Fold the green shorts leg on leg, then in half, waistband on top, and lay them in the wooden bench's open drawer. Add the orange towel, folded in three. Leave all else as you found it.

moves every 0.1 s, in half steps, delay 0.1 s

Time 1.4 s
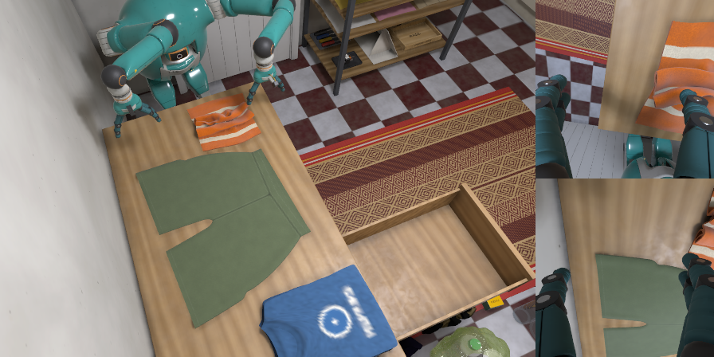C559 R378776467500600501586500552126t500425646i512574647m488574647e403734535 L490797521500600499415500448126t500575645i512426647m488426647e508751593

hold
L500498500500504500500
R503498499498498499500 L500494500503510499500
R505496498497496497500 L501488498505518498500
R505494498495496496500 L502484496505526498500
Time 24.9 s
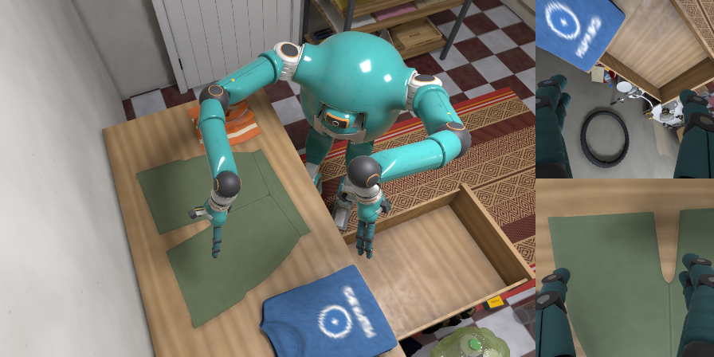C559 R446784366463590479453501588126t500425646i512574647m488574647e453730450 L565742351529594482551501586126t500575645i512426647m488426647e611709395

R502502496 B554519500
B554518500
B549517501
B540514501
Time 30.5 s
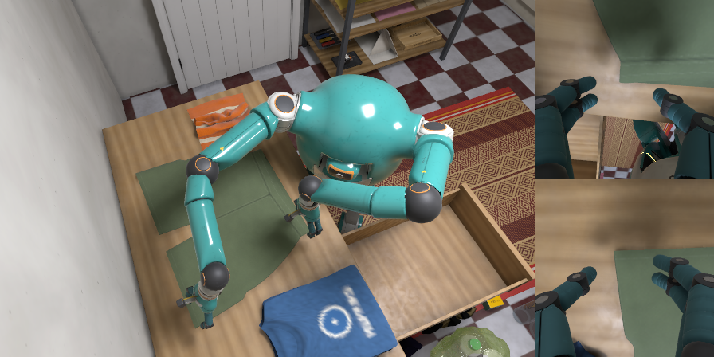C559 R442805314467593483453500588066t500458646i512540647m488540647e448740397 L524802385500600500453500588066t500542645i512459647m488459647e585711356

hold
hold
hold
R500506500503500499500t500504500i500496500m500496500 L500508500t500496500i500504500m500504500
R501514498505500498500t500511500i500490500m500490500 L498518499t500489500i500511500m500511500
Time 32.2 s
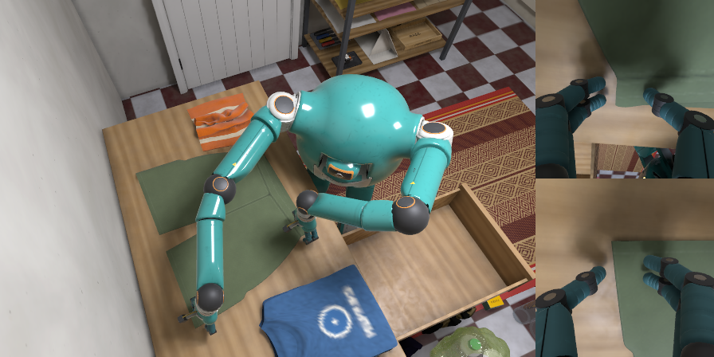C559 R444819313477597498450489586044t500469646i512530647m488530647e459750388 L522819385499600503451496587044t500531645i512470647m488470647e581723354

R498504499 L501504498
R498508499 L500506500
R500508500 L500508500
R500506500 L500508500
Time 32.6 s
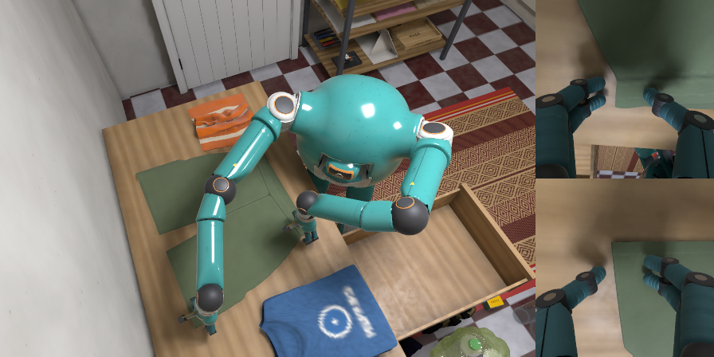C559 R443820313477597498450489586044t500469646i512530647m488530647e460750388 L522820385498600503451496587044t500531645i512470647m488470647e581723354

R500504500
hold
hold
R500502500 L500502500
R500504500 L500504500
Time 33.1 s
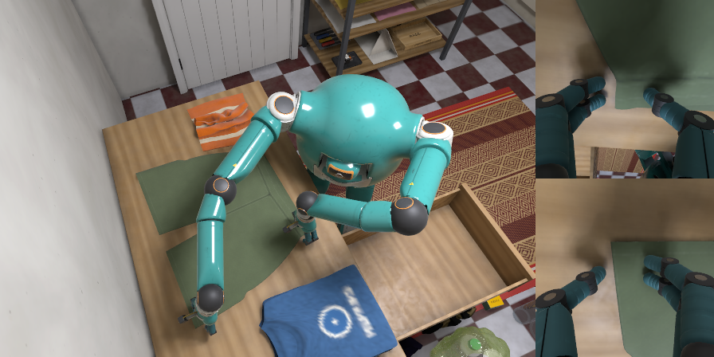C559 R444821313477597498450489586044t500469646i512530647m488530647e460751388 L522821385498600503451496587044t500531645i512470647m488470647e580724354

R500504500 L500506500i500501500
R500504500 L500508500
hold
hold
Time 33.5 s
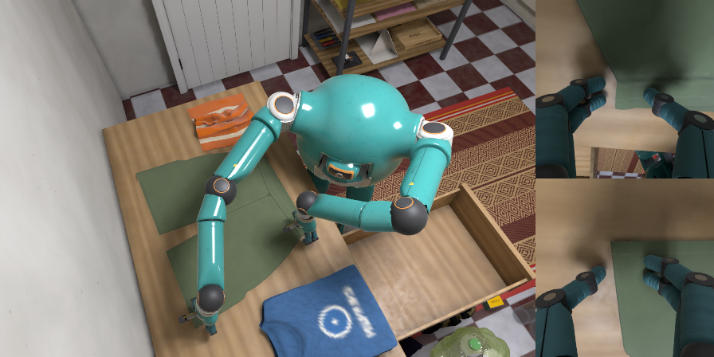C559 R444821313477597498450490586044t500469646i512530647m488530647e460751388 L522821384499600503451497587044t500531645i512470646m488470646e580724354

hold
R499502497
R499504497 L500506500
hold
R500506500t500499500 L500504500t500500501
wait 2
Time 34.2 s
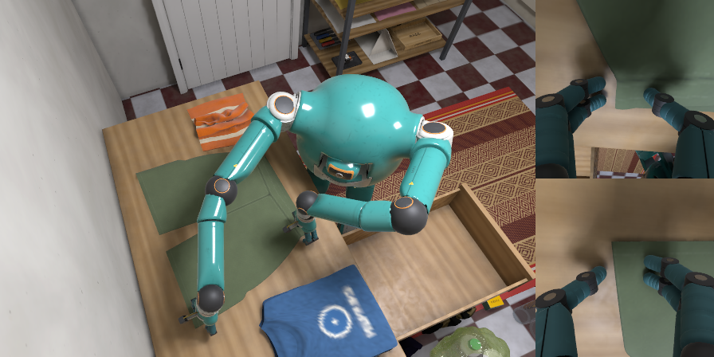C559 R444822313477597498450490586043t500470645i512530647m488530647e460751387 L522821384499600503451497587044t500531646i512470646m488470647e580724354

hold
R497504501t500503500i500496500m500496500 Lt500495500i500504500m500504500
R497504503502500501500t500504500i500495500m500495500 L499504502t500494499i500505500m500505500
R496504505i500495500m500495500 L498504504t500494499
R495504506504500502500t500504500i500495500m500495500 L497504505t500494499i500505500m500505500
R495504506t500504500i500495500m500495500 L497504505t500495500m500505500
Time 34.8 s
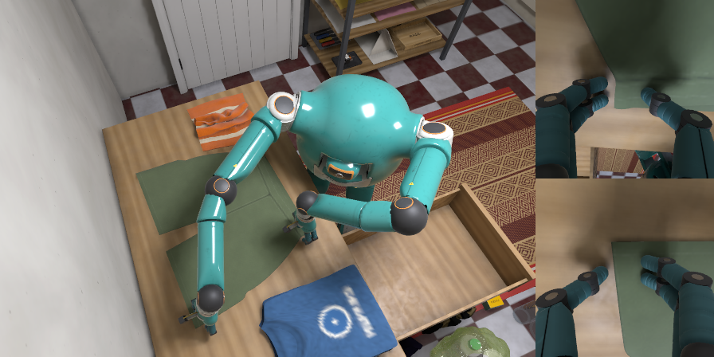C559 R444822313477597498450490586037t500472645i512526647m488526647e460751388 L522821385498600503451497587037t500527646i512473646m488473647e580724354

R497506507t500504500i500495500m500495500 L497504505t500495500i500504500m500505500
R495506506504500502500t500504500i500495500m500495500 L496504505t500495500i500504500m500505500e490496507
R495504506t500504501i500495500m500495500 L496504505t500495500i500504500m500505500e490496507
R495504506t500504501i500495500m500495500 L497504505t500495500i500504500m500505500e495502502
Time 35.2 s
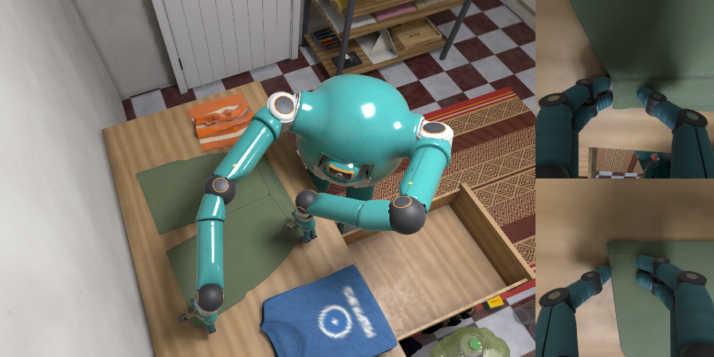C559 R443822314476597499450488586028t500476645i512520647m488521647e459751388 L521821386498600503451496587028t500522646i512476646m488479647e579723355

R495506506t500504500i500495500m500495500 L497504505t500495500i500504500m500505500
R495506506504500502500t500506500i500495500m500495500 L497504505t500495500i500504500m500505500
R495506506i500495500m500494500 L497504505t500495500i500504500m500505500
R495506506504500502500t500505500i500495500m500495500 L498504504t500495500i500504500m500506500
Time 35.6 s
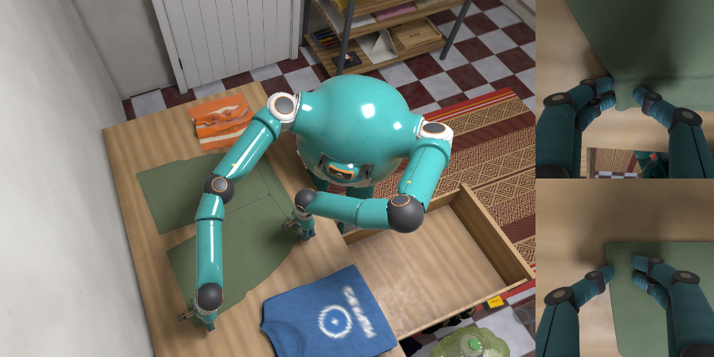C559 R442822315476597500450487586018t500480646i512515647m488515647e458751388 L521821387498600503452496587019t500517646i512480646m488483647e578723355

R495506506t500505500i500495500m500494500 L498504504t500495500i500505500m500506500
R497506507t500505500i500495500m500494500 L497506505t500494500i500505500m500506500
R495506506504500502500t500506500i500494500m500494500 L497506505t500494500i500505500m500507499
R496506505t500506500i500494500m500494500 Lt500499500i500505500m500507499
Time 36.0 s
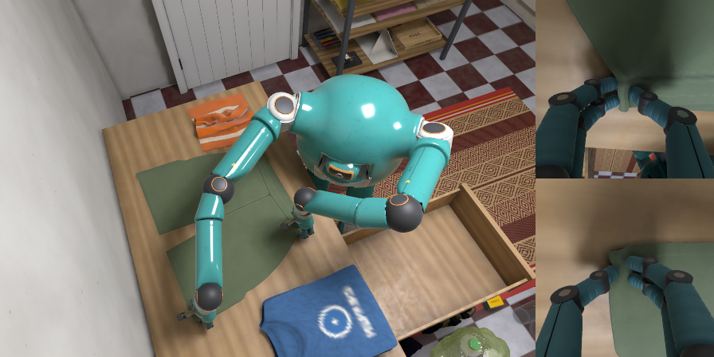C559 R442822316475597501450486585007t500485646i512509647m488510647e458751389 L520821388498600503452496587010t500513646i512485647m488487647e577723355

Rt500506500i500494500m500494500 L499506502i500506500m500508499
R497506503t500507499i500494499m500493499 Li500506499m500503499
Rt500508497i500494497m500494497 Li500507499
Rt500518491i500486493m500485493 Li500507499
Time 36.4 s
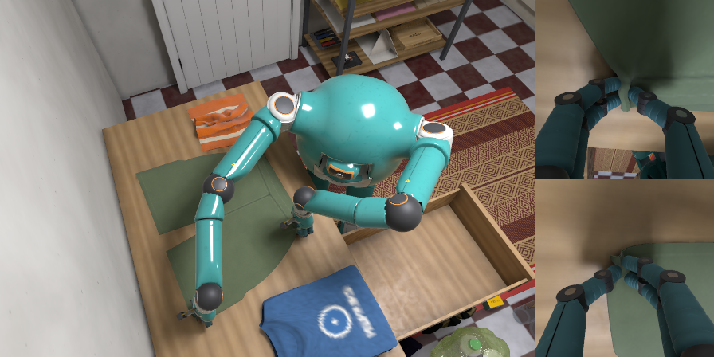C559 R441821317475597503450485585000t500488647i512505648m488506648e458751389 L520821388498600503451496587007t500513646i512488648m488489648e577723356

Rt500527485i500479489m500479489 Li500507499
Rt500528483i500477487m500477488 Li500508499
Li500508499
Rt500525485i500478488m500481489 Li500506499
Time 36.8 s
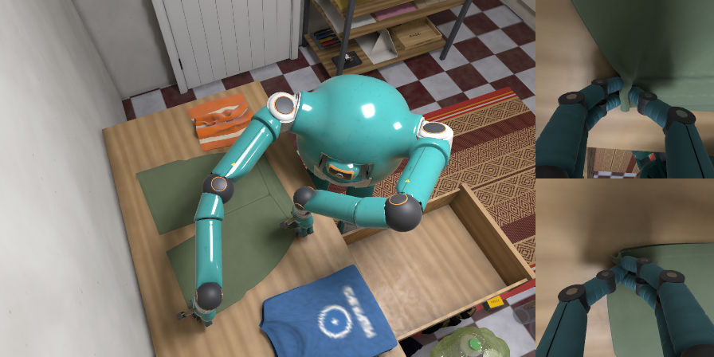C559 R441822317475597503450485585000t500493645i512504647m488502646e458751389 L520821388498600503451497587006t500513646i512491648m488489648e577723356

Lt500489495i500510495m500509496
Lt500480490i500517491m500517492
R497502501 L498504504t500472484i500523487m500522489
R497496501 L499498502
R499490502498500499500 L502494501t500475486i500518491
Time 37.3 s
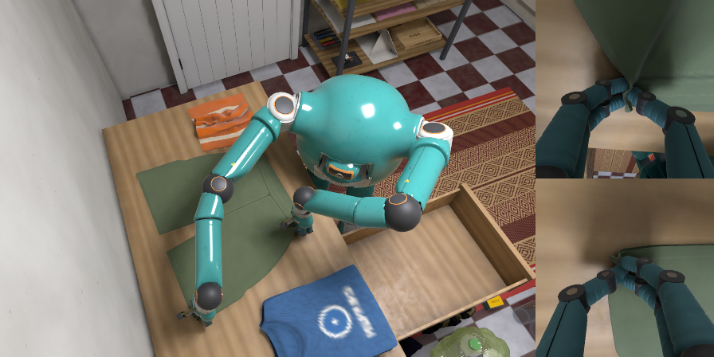C559 R441821317475597503450485585000t500493645i512504647m488501646e458751389 L520821389498600503451496587000t500510645i512496645m488494645e577723356

R498482504496500498500 L501488503
R498476504495500497500 L498482504m500516492
R498474504 L499480502
R499478502496500498500 L499484502
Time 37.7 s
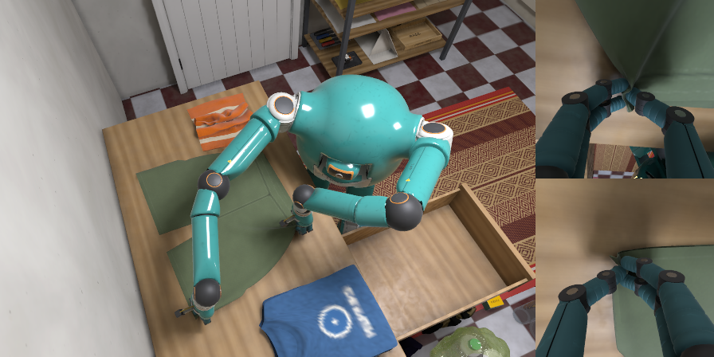C559 R441818318476597500450487585000t500493645i512504647m488501646e454748391 L520818389498600503451496587000t500509645i512496645m488495645e577722356

R497484501 L499488502
R497492501
L500498500
R500500500
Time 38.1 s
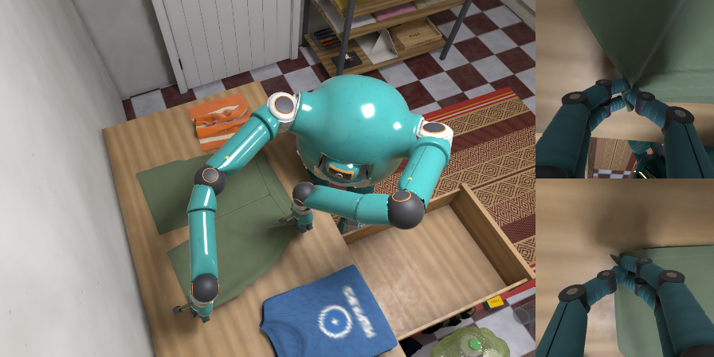C559 R440814318476597499450489586000t500493645i512504647m488501646e452746393 L519815389498600503452496587000t500509645i512496645m488495645e578720356

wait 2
R500498500498500499500
R498488504496502498500 L499494502498500499500
R497474507496502498500 L499488502496500498500
R492458514494500499500 L496482505495500497500
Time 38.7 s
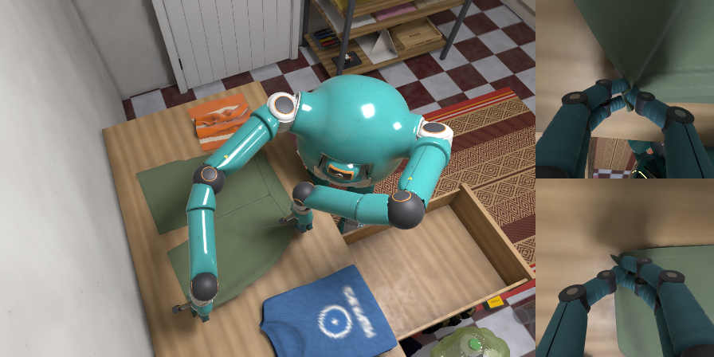C559 R440813318477597497450490586000t500493645i512504647m488501646e451745394 L519815389499600503451497587000t500509645i512496645m488495645e577720356

R486450522490502498500 L493480506495500497500
R482448529490502498500 L490480507495502497500
R481448531491502496500 L492480507495502497500
R481450533491502496500 L491478509495502497500
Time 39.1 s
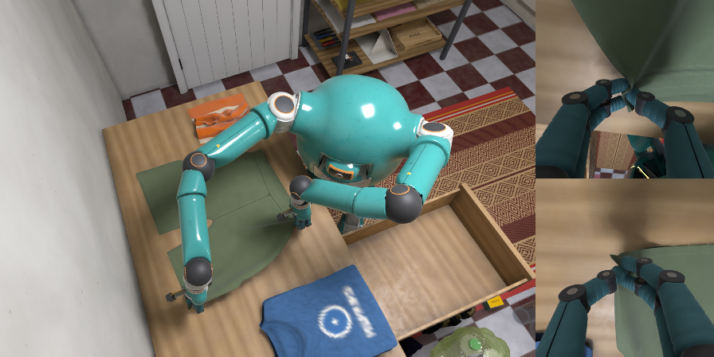C559 R438802323478597491451497587000t500493645i512504647m488501646e443739402 L518811390500600499452501588000t500509645i512496646m488495645e575717359

R478454534491502496500 L491480509
R476456537489502495500 L490482508496500498500
R475458539489502495500 L491484509496500498500
R474460543489502495500 L491486511496502498500
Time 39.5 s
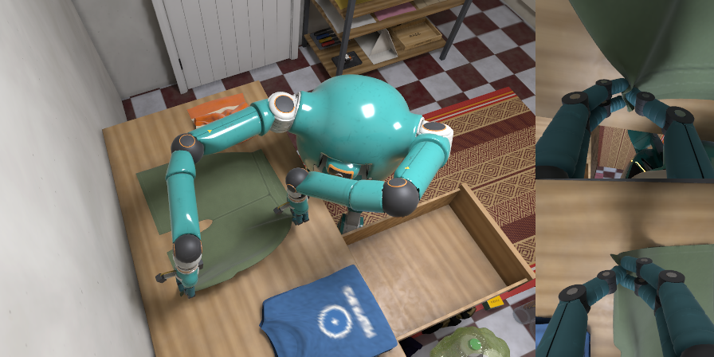C559 R433792330481597484452505588000t500493645i512504647m488501646e435734414 L516806392502600496452505588000t500509645i512496646m488495645e573714362

R473464545491502496500 L491486511496502498500
R471466544491502496500 L491486509
R472468542491502496500 L493488510499500497500
R477476536493502497500 L494490508
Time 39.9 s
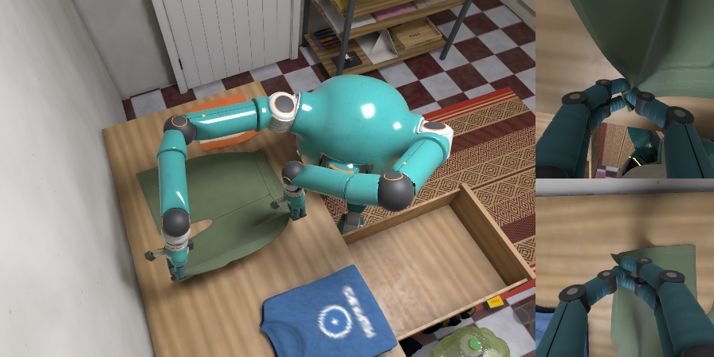C559 R427783339483596476454514588000t500494645i512504647m488501646e429730428 L514803394503600493453507588000t500509645i512496646m488495645e571712365

R484482526 L495492506498502499500
R492490514 L497496503
hold
hold
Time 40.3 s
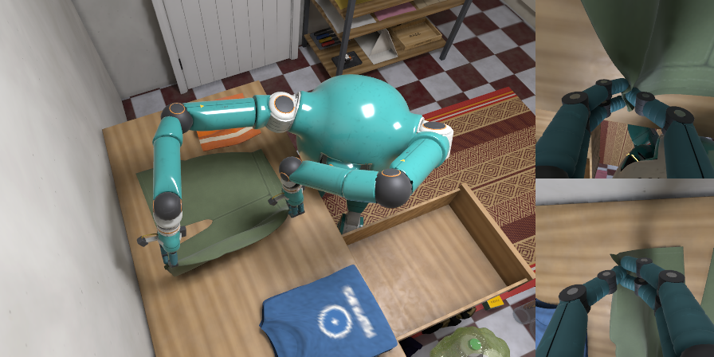C559 R423779345484595473455517588000t500494645i512504647m488501646e427728435 L513801396504600492454509588000t500509645i512496646m488495645e569711366

hold
hold
hold
hold
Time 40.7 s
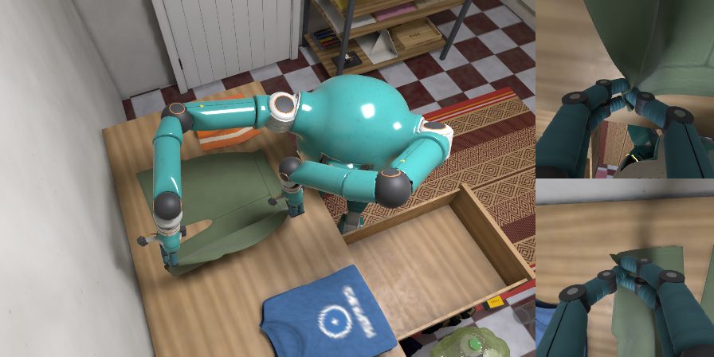C559 R423779345484595473455517588000t500494645i512504647m488501646e427728435 L513801396504600492454509588000t500509645i512496646m488495645e569711366

R500500500498500499500
hold
hold
hold
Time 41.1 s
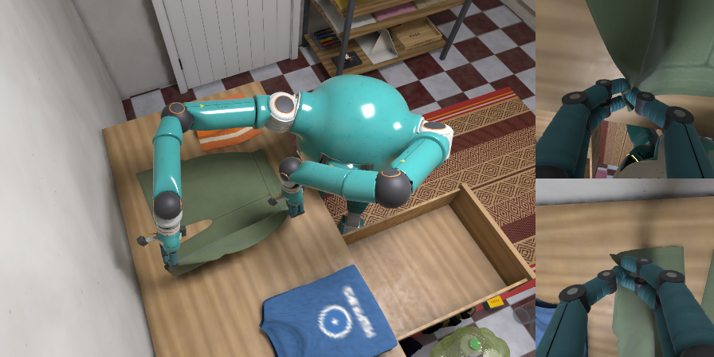C559 R423779345485595473455518587000t500494645i512504647m488501646e427728436 L513801396504600492454509588000t500509645i512496646m488495645e569711366

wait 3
B496497500
B488491500
B480484500
B472478500
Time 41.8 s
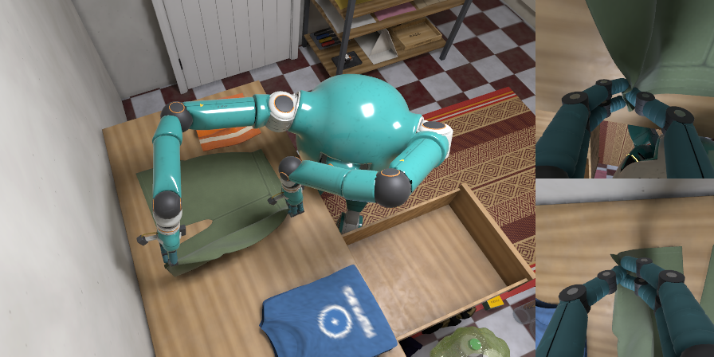C559 R423779347485595473455518587000t500494645i512504647m488501646e426728438 L512801398504600493454508588000t500509645i512496646m488495645e568711369

B466473500
B461470500
B458468500
B457467500
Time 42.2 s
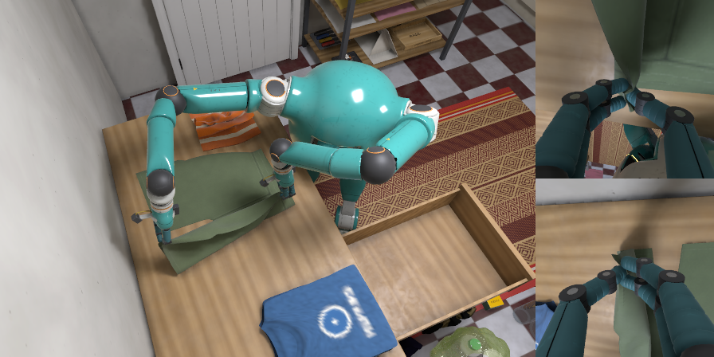C559 R415779365485595473455518587000t500494645i512504647m488501646e419728455 L505801415504600492454509588000t500509645i512496646m488495645e561711386

B457466500
B459467500
B462470501
B467474501
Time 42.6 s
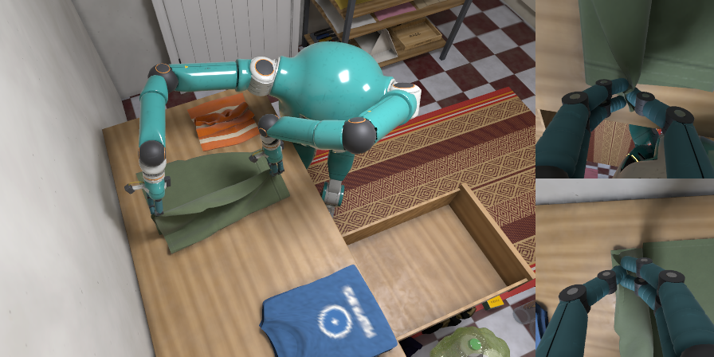C559 R406779388485595473455518587000t500494645i512504647m488501646e410728478 L496801438504600492454509588000t500509645i512496646m488495645e552711408

B473479500
B480485500
L502500496 B488491500
hold
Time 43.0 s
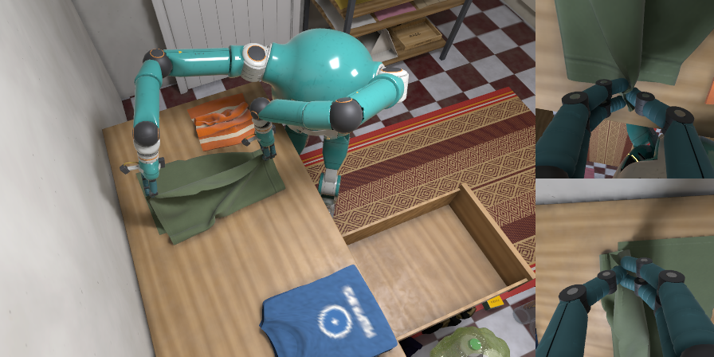C559 R400779402485595472455518587000t500494645i512504647m488501646e405728492 L490801453504600492454509588000t500509645i512496646m488495645e546711423

hold
hold
hold
hold
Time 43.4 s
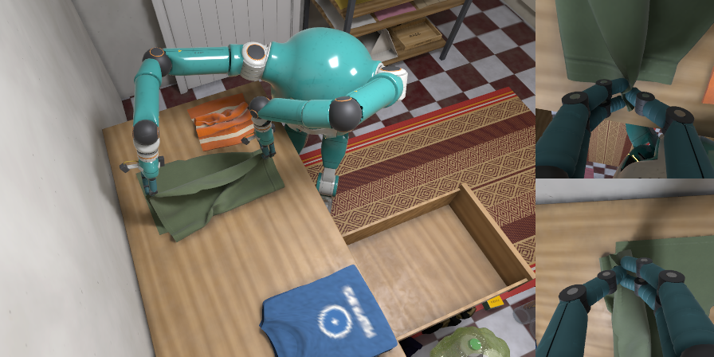C559 R400779403485595473455518587000t500494645i512504647m488501646e404728493 L490801453504600492454509588000t500509645i512496646m488495645e546711424

hold
hold
hold
hold
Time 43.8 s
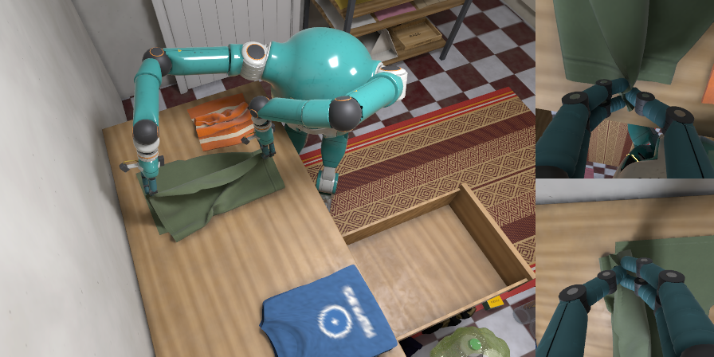C559 R400779403485595473455518587000t500494645i512504647m488501646e404728493 L490801454504600492454509588000t500509645i512496646m488495645e546711424

hold
hold
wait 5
R503488499495500497500 L500496500498500499500
R505474498489500495500 L500492500496500498500
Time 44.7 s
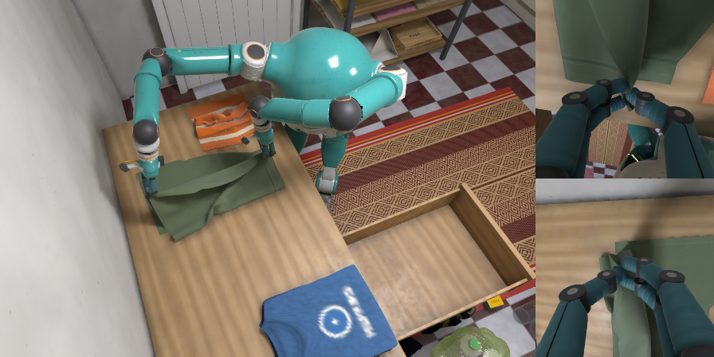C559 R400779403485595472455518587000t500494645i512504647m488501646e404728494 L490801454504600492454509588000t500509645i512496646m488495645e546711424

R508458497483500490500 L500488500493500497500
R509448495477500487500 L499484497491500496500
R509444495475500487500 L499482497491500496500
R511444496475500487500 L501484498492500494500
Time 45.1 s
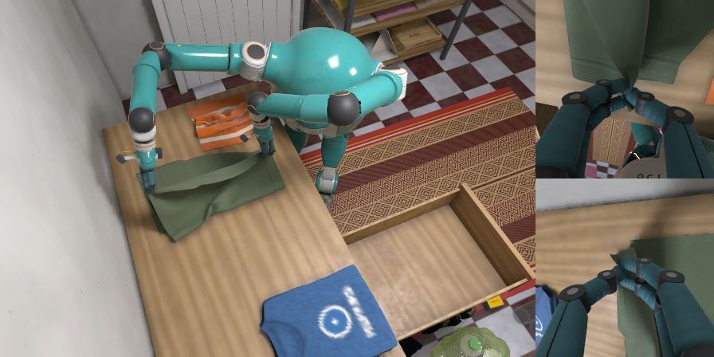C559 R402769402492591459457534584000t500494645i512504647m488501646e403727499 L490798453507599487454515588000t500509645i512496646m488495645e545709426

R511444496475500488500 L501484498492500494500
R509446495475500488500 L499484497491500496500
R509456495479500488500 L499488497493500497500
R506470496486500492500 L498490499495500497500
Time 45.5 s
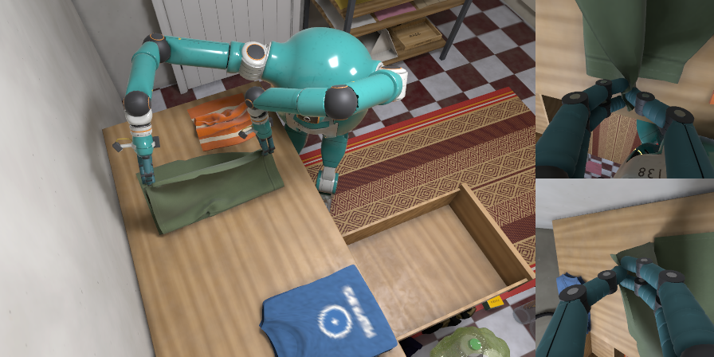C559 R405757400500582443461553575000t500494644i512504647m488501646e403725506 L490795452510597480455522586000t500509645i512496646m488495645e543706430

R503484497493500497500
hold
hold
hold
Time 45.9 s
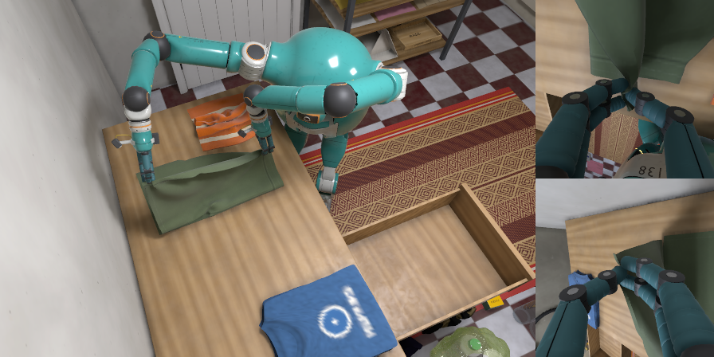C559 R406754400502579439462557573000t500494644i512504647m488501646e403725508 L490794452511597478455524586000t500509645i512496646m488495645e542705431

hold
hold
hold
hold
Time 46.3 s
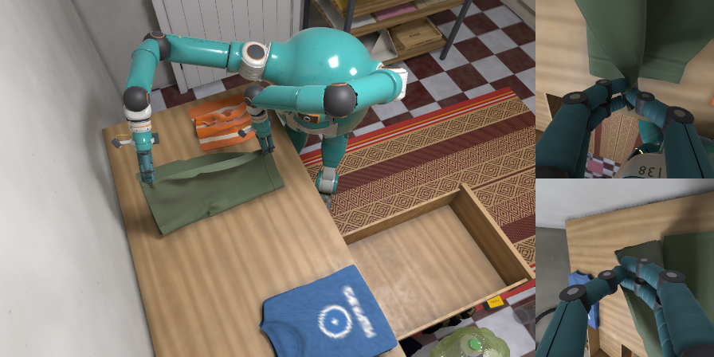C559 R406754400502579439462557573000t500494644i512504647m488501646e403725508 L490794452511597479455524586000t500509645i512496646m488495645e542706431

hold
hold
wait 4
R493508510496500498500 L502502501
R486518520493500497500 L501502503498500499500
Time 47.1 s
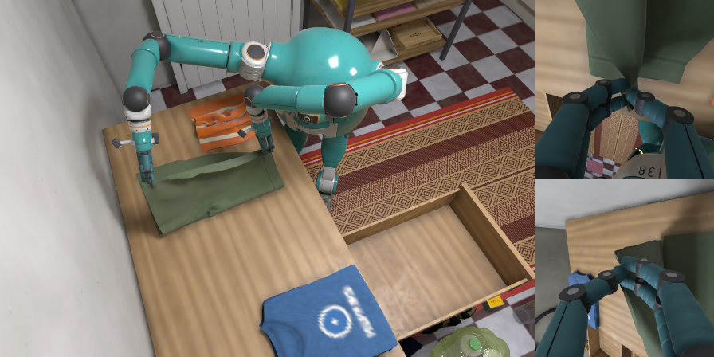C559 R405754400502579439463557573000t500494644i512504647m488501646e403725508 L490794452511597479455524586000t500509645i512496646m488495645e542706431

R477530531489500495500 L498504504
R473536540486502496500 L496506505496502498500
R471540544486502496500 L497506507497502497500
R471542544485502493500 L497506505496500498500
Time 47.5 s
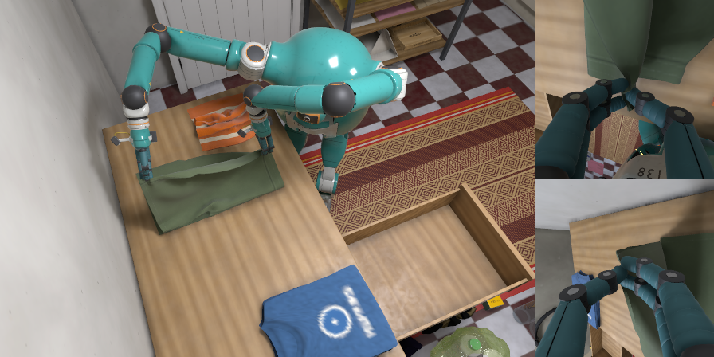C559 R401760406504574433465564569000t500494644i512504647m488501646e403724520 L489795453512597477456526586000t500509645i512496646m488495645e541706432

R471542544485502493500 L497506505496500498500
R473542545485500495500 L497506505496500498500
R473542545485500495500 L497506505496500498500
R472540542486502496500 L497504505496500498500
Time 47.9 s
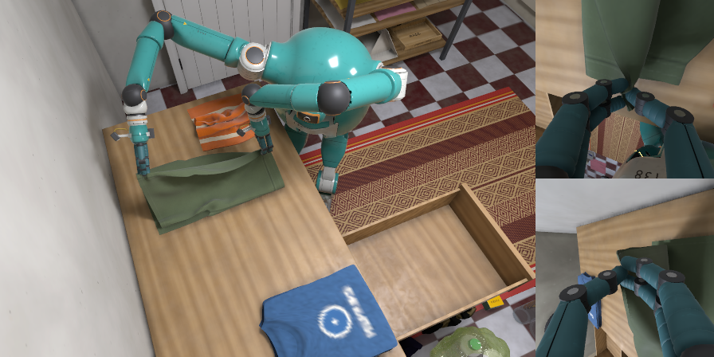C559 R395769416506566425468573561000t500495644i512504647m488501646e406722533 L489796454513596475456529585000t500509645i512496646m488495645e539707434

R475532535491502496500m500484491 L498504504
R485524524493500497500t500515490i500487492 L499504502498500499500
R492512512
R498504504
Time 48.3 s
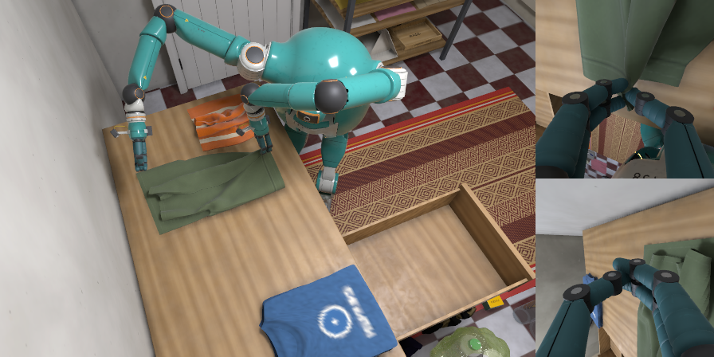C559 R390776423507559420472579555000t500501641i512495643m488496643e408722539 L488797455514595473457531585000t500509645i512496646m488495645e537707436

Rt500504499i500500499m500498499 L500498500
hold
Rt500503499i500500499m500499499
Rt500501500i500501500m500500499
